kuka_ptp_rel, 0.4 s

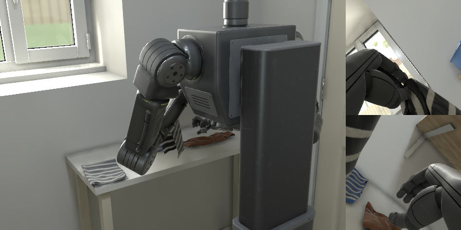R joints -6 28 -24 110 -39 -38 66, 513 -209 911, 61 -4 -79, 79 -6 61, 24, tips 13 21 105, 18 57 106, 3 58 105, -11 58 102, -23 60 92. L joints 22 9 -56 125 -54 -62 54, 491 -41 1171, 89 -13 -43, -43 6 -90, 0, tips 13 -37 102, 17 -49 105, 3 -48 106, -11 -43 102, -23 -44 92. Torso joints 825. Base. Camera -694 675 1420, 81 -51 -29, -54 -84 -3

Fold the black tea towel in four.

R: GRIP(23.5)
L: PTP_REL {A1 4.35, A2 2.50, A3 6.97, A4 -3.28, A5 10.48, A6 2.26, A7 -1.39}
L: GRIP(0.3)
